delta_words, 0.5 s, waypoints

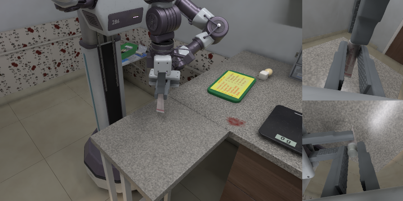R 32 383 573, 0 100 0, -1 0 -100, 17. L 31 404 567, -16 8 -98, -99 0 16, 19. Camera 536, 0 59 81, 100 0 0

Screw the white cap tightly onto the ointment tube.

R left 4 up 16 near 2 tipaway 0 open 10 L left 1 away 1 tipaway 0 close 4
